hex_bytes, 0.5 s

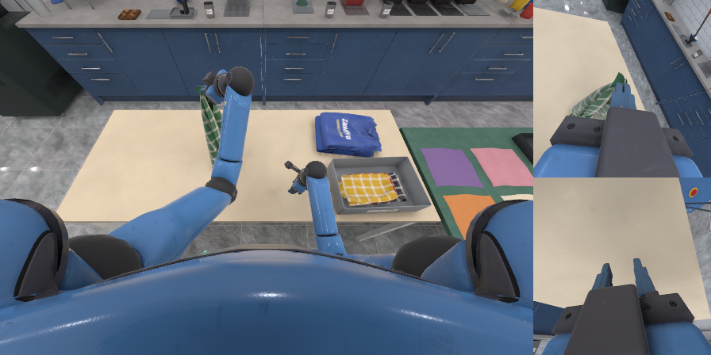R 127 761 352, -20 96 17, -48 5 -88, 40. L -218 419 578, -66 51 55, 48 -29 83, 2. Base. Head 0 62. Camera 863, 0 88 47, 100 0 0

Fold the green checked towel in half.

80080080080080080091D6CF733CC26CB4D6830FFF800800800800800
